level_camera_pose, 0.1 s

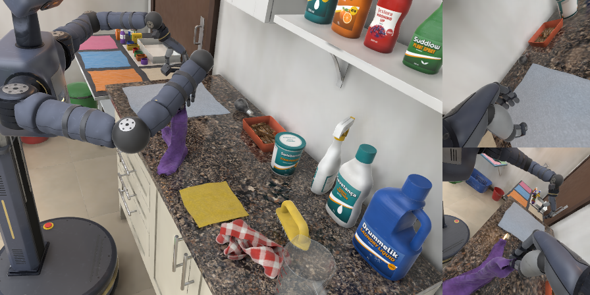R -66 590 1101, 0 100 0, -41 0 91, 0, tips 14 40 124, 21 50 125, 4 49 126, -13 47 122, -28 49 109. L -126 643 1541, 0 100 0, -100 0 -6, 45, tips 15 -17 124, 21 -76 125, 4 -77 125, -13 -77 122, -28 -78 109. Base. Camera 1509, 7 56 82, 99 -12 0
R483647525500600500459500591000t500500500i500500500m500500500r500500500l500500500 L468661635500600500400500494045t500500500i500500500m500500500r500500500l500500500 B500500500

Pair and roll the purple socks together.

R484650529501600500459500591000t505535481i497479489m501488494r500501500 L468661635500600500400500494044i500499500l500501500
